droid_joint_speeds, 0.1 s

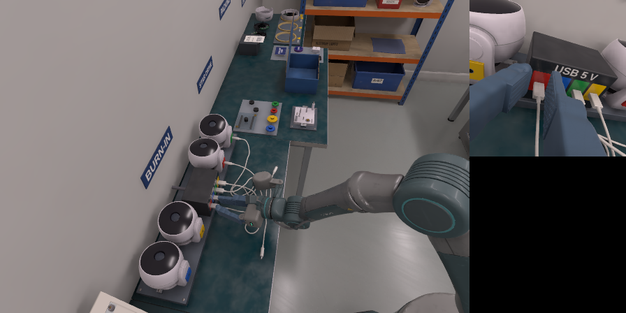R joints 18 34 115 153 46 12, 735 -143 98, 96 3 -27, 5 -100 4, 20. Torso joints 27. Base. Camera 463 276 866, 30 -59 -75, -92 -39 -6

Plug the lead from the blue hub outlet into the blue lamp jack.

[0.41, 0.06, 0.10, -1.38, 0.77, 0.41, 0.67, 0.000, 0.000, 0.000, 0.00]
